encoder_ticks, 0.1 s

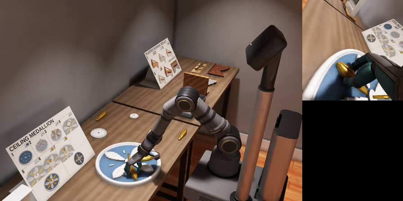R joints -21 40 -18 118 -73 -33 45, 466 109 29, -1 -1 -100, 71 71 -1, 25, tips 13 20 104, 17 56 105, 4 57 105. Torso joints 587. Base. Camera -149 1229 1146, 38 -79 -48, -89 -45 4
1808,2506,1845,3395,1218,1676,2559,25,13,20,104,17,56,105,4,57,105,587,0,0,2048

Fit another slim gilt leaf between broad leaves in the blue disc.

1810,2517,1846,3390,1229,1674,2549,10,14,32,102,17,49,103,3,52,103,587,0,0,2048
